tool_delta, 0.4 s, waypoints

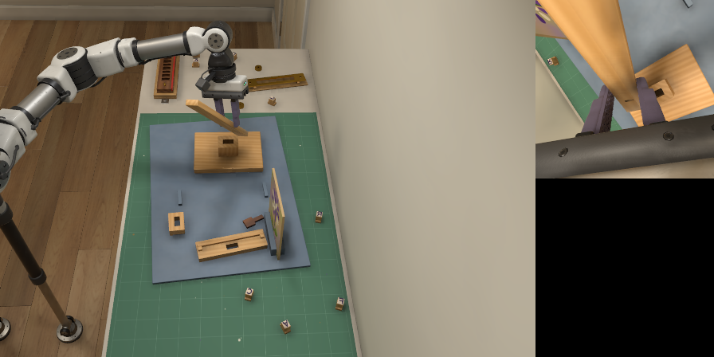R -56 967 1010, 13 94 -33, -94 22 26, 29. Base. Camera 1182, 4 76 65, 100 -5 0

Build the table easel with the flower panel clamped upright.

R497509486499517467471 B500500500
